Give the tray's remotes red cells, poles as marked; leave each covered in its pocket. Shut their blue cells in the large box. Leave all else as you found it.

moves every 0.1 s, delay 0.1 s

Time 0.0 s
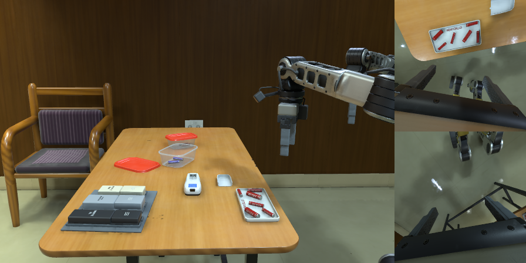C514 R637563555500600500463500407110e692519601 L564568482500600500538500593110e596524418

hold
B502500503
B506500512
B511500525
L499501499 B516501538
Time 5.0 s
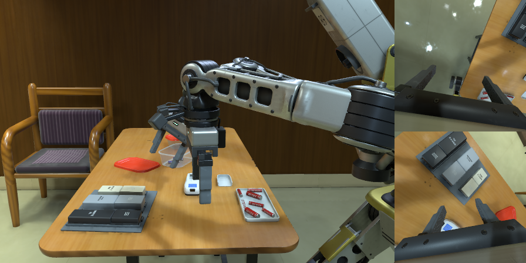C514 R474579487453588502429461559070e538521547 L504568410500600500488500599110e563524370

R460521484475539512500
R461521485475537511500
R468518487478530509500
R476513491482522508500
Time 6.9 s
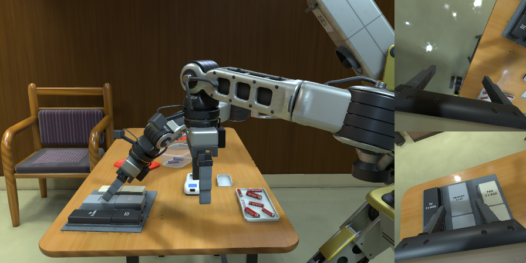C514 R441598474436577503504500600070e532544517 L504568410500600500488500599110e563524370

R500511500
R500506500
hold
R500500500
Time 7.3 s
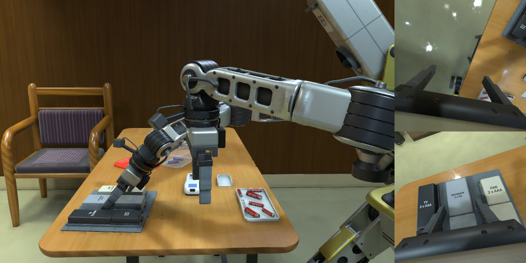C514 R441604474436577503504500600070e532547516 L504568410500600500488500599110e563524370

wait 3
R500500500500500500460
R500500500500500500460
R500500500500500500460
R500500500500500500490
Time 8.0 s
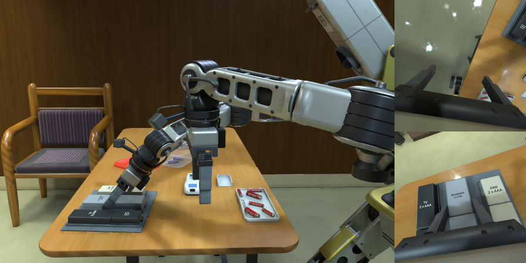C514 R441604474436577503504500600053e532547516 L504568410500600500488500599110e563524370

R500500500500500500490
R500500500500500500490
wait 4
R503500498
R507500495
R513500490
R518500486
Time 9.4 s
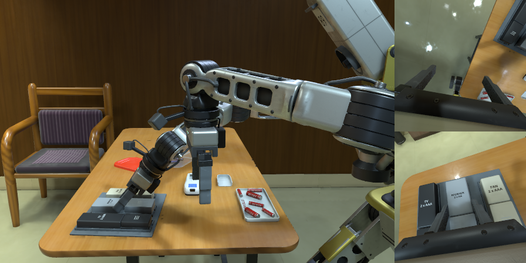C514 R451603467435576503504500600053e532543518 L504568410500600500488500599110e563524370

R522500489e500490502
R524500493
R527500496
R528500498
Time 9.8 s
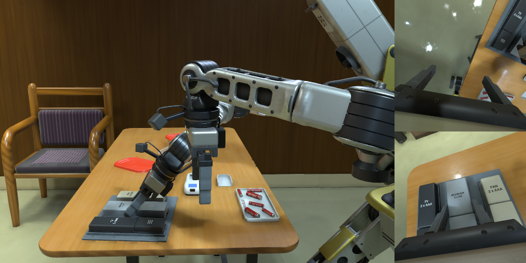C514 R459604463435576503504500600053e532540520 L504568410500600500488500599110e563524370

R528500499
R529500499
R529500499
R529500499
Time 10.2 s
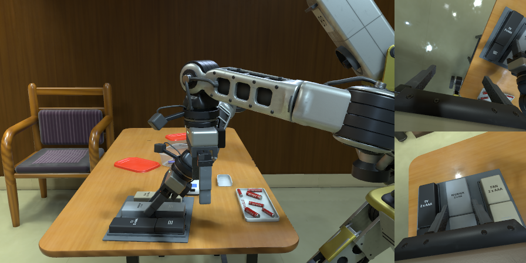C514 R472604462435576502504500600053e532537524 L504568410500600500488500599110e563524370

R529500499
R529500499
R528500499e501492501
R526500499e501493499
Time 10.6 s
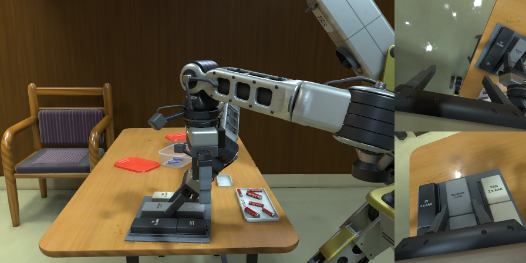C514 R484604462436576502504500600053e532535527 L504568410500600500488500599110e563524370

R520500499
R512500499
hold
hold
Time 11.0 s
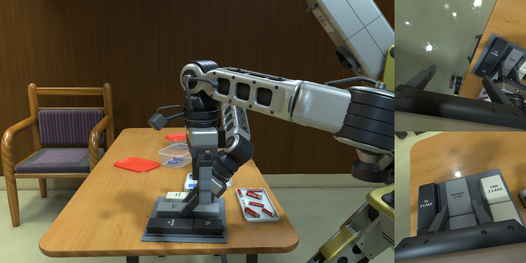C514 R493604462436576502504500600053e532533527 L504568410500600500488500599110e563524370

R501500500
hold
R501500500500500500516
hold
hold
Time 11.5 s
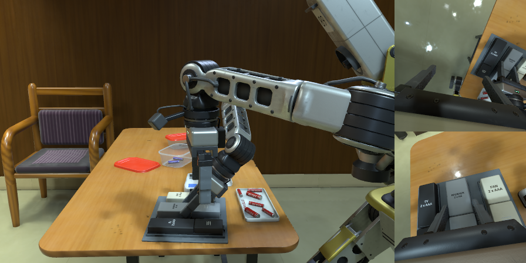C514 R493604462436576503504500600068e532533526 L504568410500600500488500599110e563524370

hold
R499498500
R500492500
R500485500
R500481500
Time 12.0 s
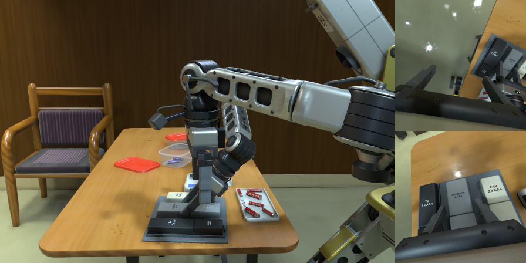C514 R493602462436576503504500600069e532532527 L504568410500600500488500599110e563524370

R499481500
R500489500
hold
R500500500
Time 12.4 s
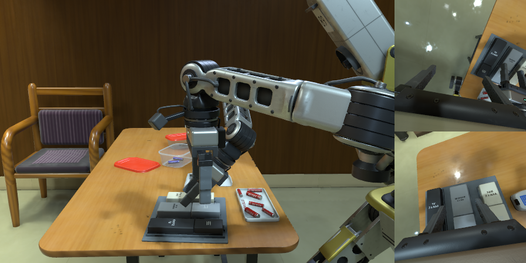C514 R493595462436576503504500600069e533528528 L504568410500600500488500599110e563524370

hold
R500500499498501498460 L500501502500500500460
R499500495489507491460 L501509509500502502460
R498499490479514483460 L502519518500504505460
R498498485472520476483 L503530528500506508484
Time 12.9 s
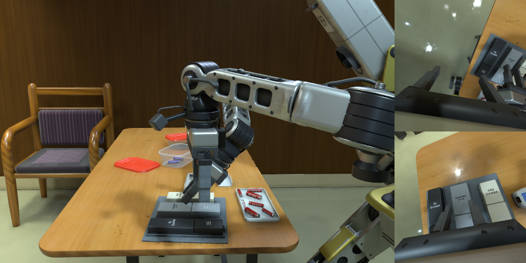C514 R493595461440580500509507599029e533530529 L504570412499600500489500599077e563525370

R499497482470524470500 L504538534500507509500
R499498482472526466500 L504541535500507509500e493514504
R499499482474527464500 L504539531500506508500e492512507
R499500481478527462500 L503531524500505506500e493510507
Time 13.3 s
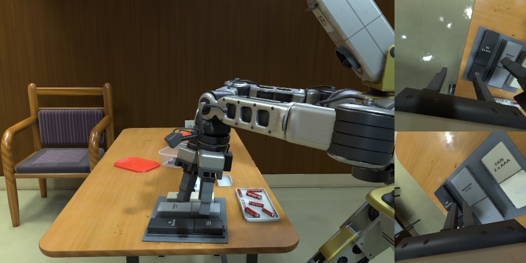C514 R493594453476594477551533579012e532538533 L505585426486599500499500600061e560531371

R499499482482525462500 L502522516500503504500
R500498484486521467500 L501511508
R499499489491515474500
R499499494496508486500
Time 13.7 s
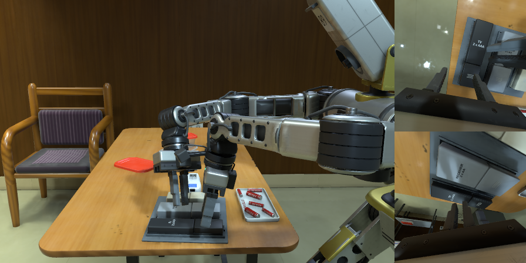C514 R492593446514587453589510545012e531548527 L506596433480598500504500600061e558534374

hold
R500500500500500500500
hold
R500500500500500500500
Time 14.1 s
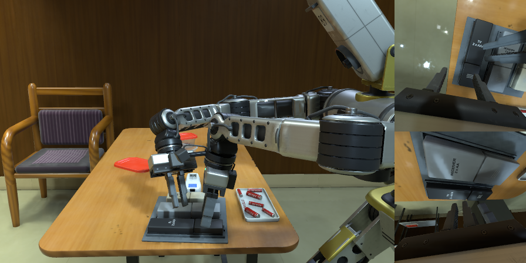C514 R492593444521583448592500538012e532550523 L506595433480598501504500600061e558534374

hold
hold
R501509497 L503505510500501500500
R502516494500501500500 L506511519
R502516494 L506515519500501500500
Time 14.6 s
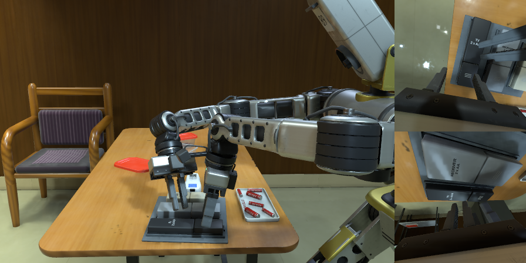C514 R492596443521583448592500538012e532550523 L507597436480598501505500600061e557535374

R501512496 L504516512
R500510499 L502515506
R500509500 L500513502
R500505500 L500508500
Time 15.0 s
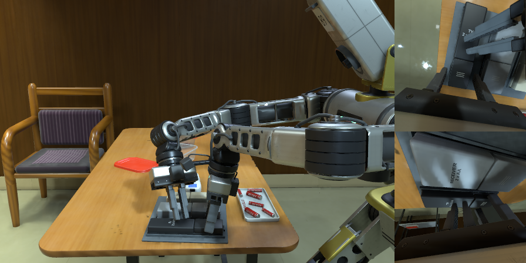C514 R493601442521583448593500537012e532553522 L509603441479598501505500600061e555538378

hold
hold
hold
L499500500500500500460
L499500500500500500460
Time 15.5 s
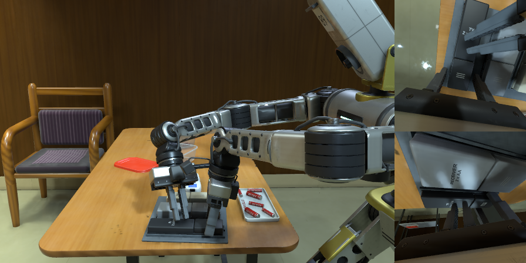C514 R493601442521583448593500537012e532554522 L509605441479598501505500600061e555539378

L500500500500500500460
L500500500500500500490
L500500500500500500490
L500500500500500500490
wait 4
R500505500 L500498500
R500507500 L500496500
L499493500
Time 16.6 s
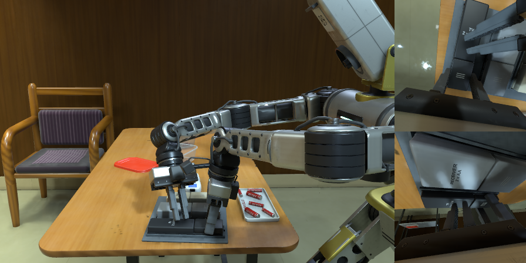C514 R493601442521583448593500537012e532554522 L509605441479598501505500600045e555539378

L499493500
L499492500
L500493499
hold
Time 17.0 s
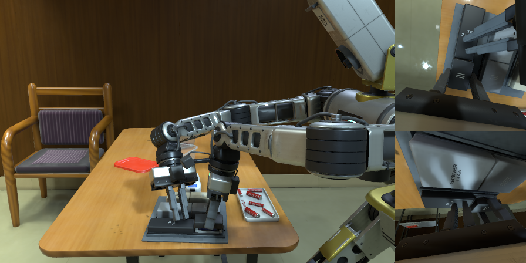C514 R493601442521582447593500538012e532554522 L509601441479598501505500600045e555538378

L499499500
hold
hold
L500492500e501492500
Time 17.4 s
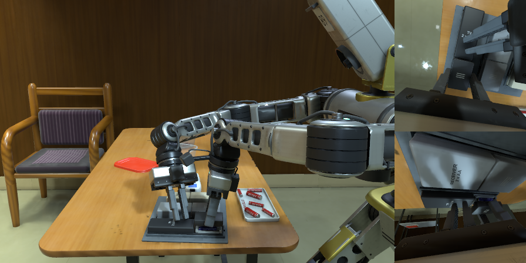C514 R493601442521582447593500538012e532554522 L509600441479598501505500600045e555537378

R500505500 L501484498500501500500
R501498499501498502500 L508486492499504500500
R504490497503495505500 L516492484499507500500
R510486492506484512500 L526493474498511500500
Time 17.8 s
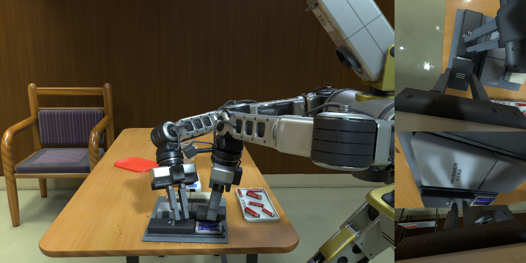C514 R493600442521583449592502540012e532553522 L511595439479598501509501600045e556534376

R516489488509473519500 L535493466497514500500
R520493486512466522500 L540497461496516500500
R521493485514462521500 L541501460496517499500e541500462
R522495485516460518500 L539505461496516499500e544503464
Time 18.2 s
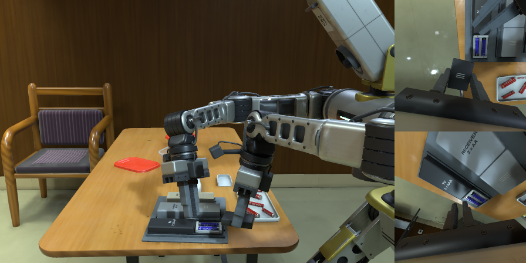C514 R500596436513594470564516575012e532546516 L527593423478598501531506595045e569533361

R521498486517460515500 L535508465497515500500e543507471
R517499488514467511500 L527508474497511500500
R512500491511475507500 L519506483498507499500
R506500496506487503500 L509503491499504499500
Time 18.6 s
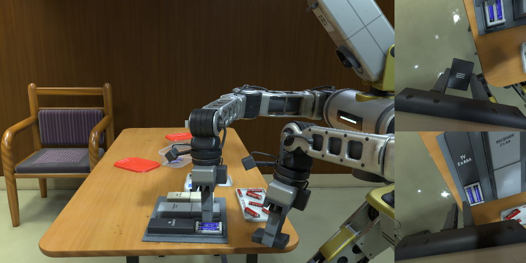C514 R509595431502600496513504599012e536539501 L540596410479598501549509587045e587535348

R502500498502496501500
L500500500
hold
hold
hold
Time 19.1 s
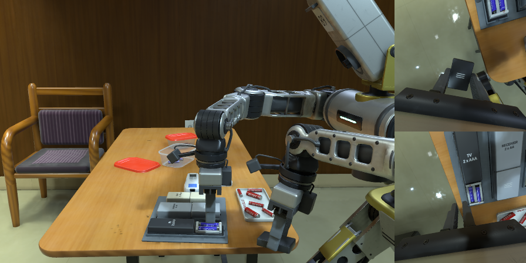C514 R510595430500600500505500600012e537538497 L542596409479598501551509586045e590536346

hold
R499507509
R497514517
R496516519
R497514516
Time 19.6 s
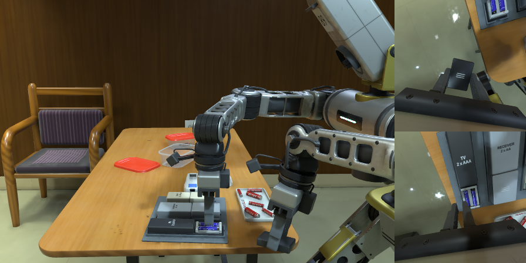C514 R509598435500600500505500600012e535539501 L542596409479598501551509586045e590536346

R498512510
R499510503
R500509500
R500508500
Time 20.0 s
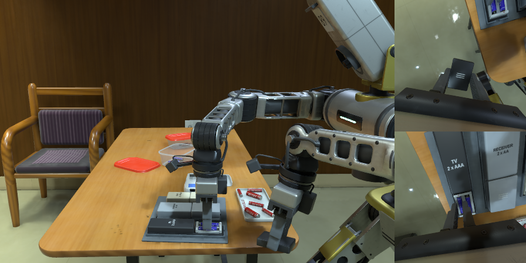C514 R508603438500600500505500600012e534542505 L542596409479598501551509586045e590536346

R500506500
R500506500
L500501500
hold
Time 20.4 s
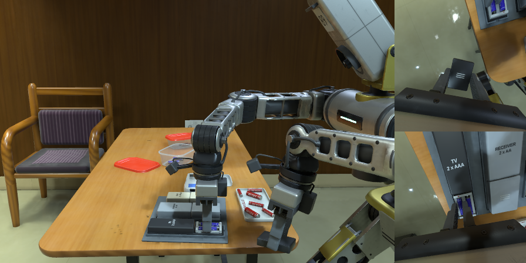C514 R508604438500600500505500600012e534543505 L542596409479598501551510586045e590536346

hold
hold
hold
R500504500500500500496
